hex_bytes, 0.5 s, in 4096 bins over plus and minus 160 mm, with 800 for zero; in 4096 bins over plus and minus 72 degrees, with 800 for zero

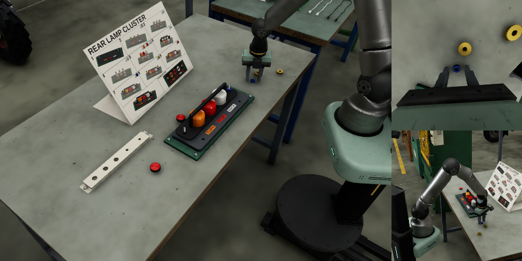R 244 790 1054, 0 100 0, 99 0 -10, 37. Base. Camera 810, 0 73 69, 100 -1 0

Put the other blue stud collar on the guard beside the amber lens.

7FF7FF834800800800A8C800800800
